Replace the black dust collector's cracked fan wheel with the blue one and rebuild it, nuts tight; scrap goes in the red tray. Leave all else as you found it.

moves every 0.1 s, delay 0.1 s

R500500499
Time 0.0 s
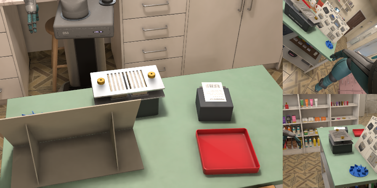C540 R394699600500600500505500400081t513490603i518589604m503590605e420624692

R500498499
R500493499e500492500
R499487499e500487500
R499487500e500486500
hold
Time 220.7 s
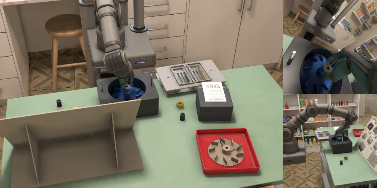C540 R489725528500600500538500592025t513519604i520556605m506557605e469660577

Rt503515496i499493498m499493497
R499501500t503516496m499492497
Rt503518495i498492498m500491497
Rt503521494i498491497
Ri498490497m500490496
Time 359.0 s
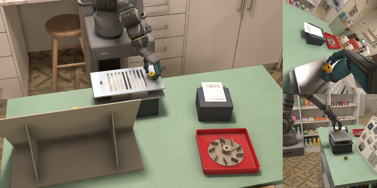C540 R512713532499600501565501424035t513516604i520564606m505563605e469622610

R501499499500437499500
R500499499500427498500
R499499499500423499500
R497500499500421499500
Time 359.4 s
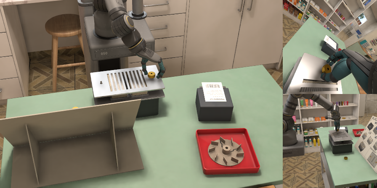C540 R513713532499600500596501471035t513516604i520564606m505563605e462626599

R497501499500421500500
R497502499500420501500
R497502500500421501500
R497502500500421502500
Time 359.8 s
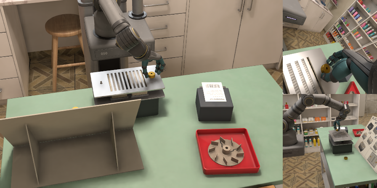C540 R513712532501600499578500563035t513516604i520564606m505563605e460640582

R498502500501426502500
R499502500501447502500
R499501500
R499501500500488502500
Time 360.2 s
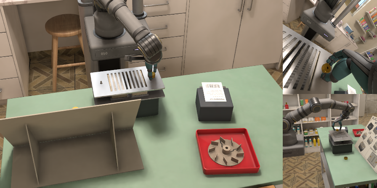C540 R513713532502600500516499599035t513516604i520564606m505563605e471653572

R499500500
hold
Ri500498500m500499500
Rt500506500i500494500m500494500
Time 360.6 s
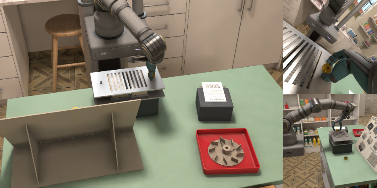C540 R512713532500600500510500600035t513516604i520564606m505563605e473654571

R499500500500502500500t500510500m500489500
Ri500494500m500495500
R499500500500503500500t500499500i500493500m500495500
R499500500500508500500t501506498i499495499m500496498
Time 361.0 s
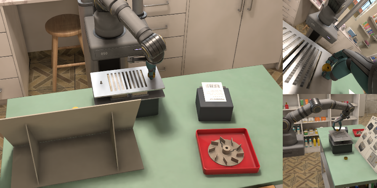C540 R512713532500600500511500599024t513521605i520557606m505557606e473654571

R500500500500517500500t502519494i498491497m500490496
R499500499500533500500t503529489i498488495m499487494
R500499500500551500500t503522493i498491497m499490496
R500499500500566500500
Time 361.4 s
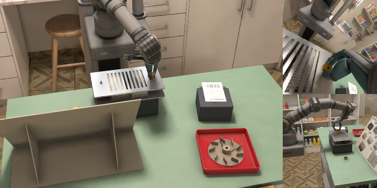C540 R512713532500600500533500595020t513522604i520555605m505555605e470652572

R500499500500574500500
R500499500500577499500t502521493
R500499500500577499500t502524491i499489496m500490495
R500499500500578499500t502527489i499487496m500489495
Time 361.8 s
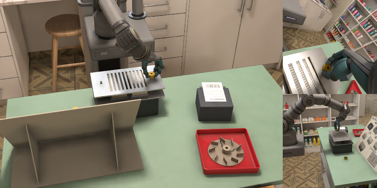C540 R512713532500600500590500543021t513522604i520555605m504555605e460640581

R500499500500578500500t502530487i498486495m500487494
R499499500500575500500t503530487
R499499500500570500500
R499499500499564500500
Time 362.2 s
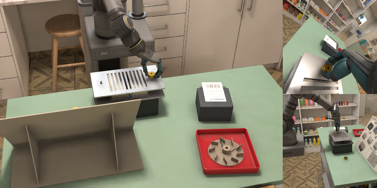C540 R512713532499600501596501471020t512522604i520554605m505555605e461627598

R499499500499553500500
R500499500499543500500
R500499500499536499500
R500499500499532499500
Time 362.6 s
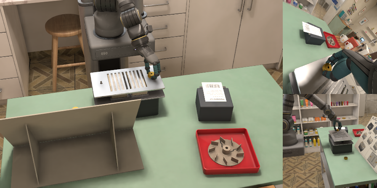C540 R512714532499600501555501417020t512524604i520556605m505556605e469622610

R500499500499532500500
R500499500500533500500
R500499499500536501500t504527489
R500498499499538501500
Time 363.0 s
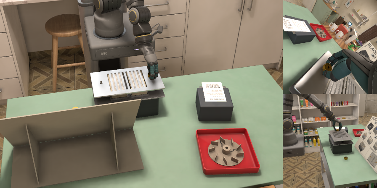C540 R512714532501600501522501402020t512524603i520556605m505557605e475621614

R500498498499542502500
R500499498499553502500
R499499498499565502500
R499498499499573502500
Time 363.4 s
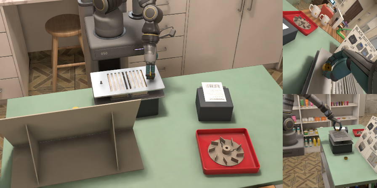C540 R512714532501600501473502404020t512523604i520556605m505556605e481622614

R499499499499569502500
R500499500499549501500
hold
hold
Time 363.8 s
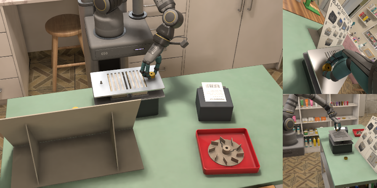C540 R512714532501600500418500442020t511523604i520555605m505556605e494628607

hold
hold
R499499500501511500500
R499499500501520500500
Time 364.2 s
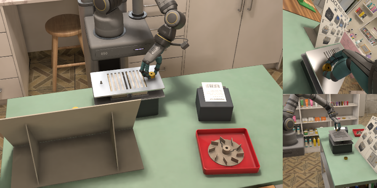C540 R512714532500600500415500447020t511523604i520555605m505556605e495629606

R499499500500520500500
Rt508528488
hold
hold
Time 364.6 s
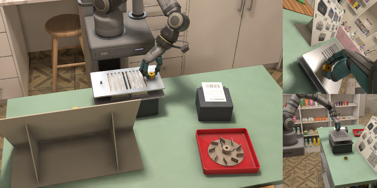C540 R512714531500600500407500463020t510523604i520555605m505556605e498632604

hold
R499499501501508500500
R499499501501514500500
R499499501500514500500
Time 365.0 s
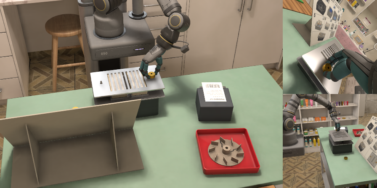C540 R512714532500600500406500465020t510523604i520555605m505556605e498632603

R499499501500509500500t509528488m499485493
hold
R499499500500502500500
hold
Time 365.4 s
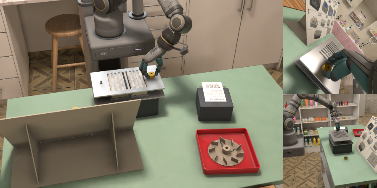C540 R512714532500600500403500476020t512523604i520556605m504556605e500634602

hold
R499499500500508500500
R499499500500515500500
R499499500500515500500
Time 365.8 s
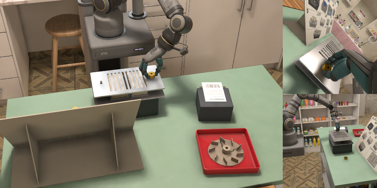C540 R512714532500600500402500480020t513523604i520556605m504555604e500635601

hold
hold
hold
hold
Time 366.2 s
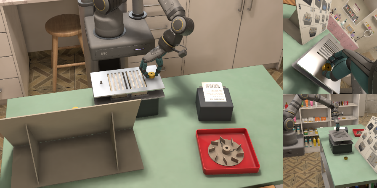C540 R512714532500600500400500491020t513523604i520556605m504555604e501637600

R499499500500522500500
R499499500500539500500
R499499500500538500500
R499499500500524500500t506528488i497485495m501487495
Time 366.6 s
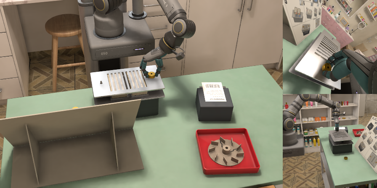C540 R512714532500600500400500507020t512523604i520556605m504555604e503640597

hold
hold
hold
hold
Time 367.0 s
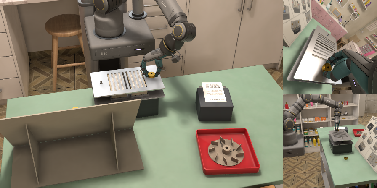C540 R512714532500600500404500528020t511523604i520556605m505556605e504643594

Rt504515496i499492498m500493498
R499499500500498499500t500501500i500499500m500499500
R498499500500494499500t500499500i500501500m500501500
R499499501500491500500t500499500i500502500m500502500
R499499501500492500500t500499500i500502500m500502500
Rt500498500i500503500m500503500
